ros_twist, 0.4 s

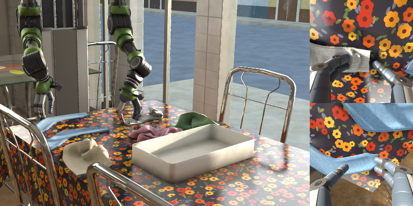R 291 -251 851, 3 0 -100, 67 -75 2, 59, tips 0 -39 145, 12 38 147, -12 38 147. L 407 84 799, 0 1 -100, 17 -98 -1, 54, tips 0 36 145, 12 -35 147, -12 -36 146. Base. Camera 2038 -905 1391, -79 55 -26, 56 83 2

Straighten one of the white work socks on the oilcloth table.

right_twist: {linear: {x: 0.000, y: 0.000, z: 0.000}, angular: {x: 0.00, y: 0.00, z: 0.00}}
right_gripper: {position: 0.059}
right_thumb: {thumb_x: 0.000, thumb_y: 0.000, thumb_z: 0.000}
right_index: {index_x: 0.000, index_y: 0.000, index_z: 0.000}
right_middle: {middle_x: 0.000, middle_y: 0.000, middle_z: 0.000}
left_twist: {linear: {x: 0.000, y: 0.015, z: 0.000}, angular: {x: 0.00, y: 0.00, z: 0.00}}
left_gripper: {position: 0.039}
left_thumb: {thumb_x: 0.000, thumb_y: -0.011, thumb_z: 0.000}
left_index: {index_x: 0.000, index_y: 0.009, index_z: 0.000}
left_middle: {middle_x: 0.000, middle_y: 0.005, middle_z: 0.000}
cmd_vel: {linear: {x: 0.000, y: 0.000}, angular: {z: 0.000}}
